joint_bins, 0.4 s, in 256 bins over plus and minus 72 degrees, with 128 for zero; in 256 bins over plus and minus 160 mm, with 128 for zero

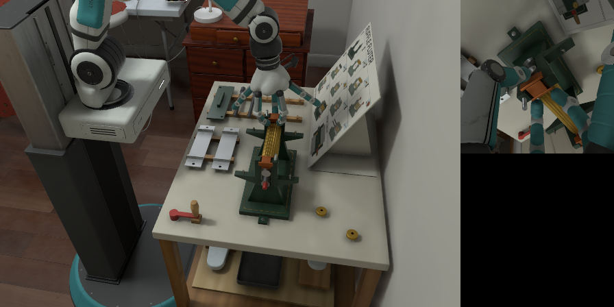R joints -5 10 121 -6 42 98, 524 20 168, 13 -6 -99, 2 -100 7, 38, tips 0 -27 146, 113 -36 129, 16 22 147, -16 21 146, -112 -36 130. Torso joints 668. Base. Camera 614 -864 835, -18 72 -67, 98 20 -5

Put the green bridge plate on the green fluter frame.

122 115 125 130 134 117 51 128 131 126 127 128 129 126 126 126 130 125 127 129 128 128 128 128 128 128
